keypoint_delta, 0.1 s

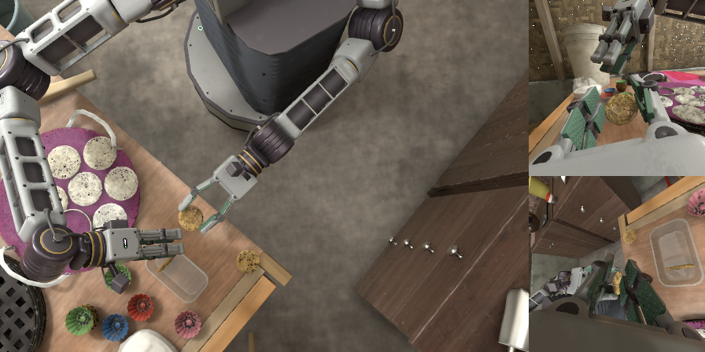R -193 878 -48, 71 71 3, -68 69 -23, 22. L -150 930 10, -72 -3 -70, -67 -22 70, 53. Camera 1061, 0 99 10, 100 0 0

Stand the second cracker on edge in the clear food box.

R499503494505487519510490516 L508499498511467491503473499
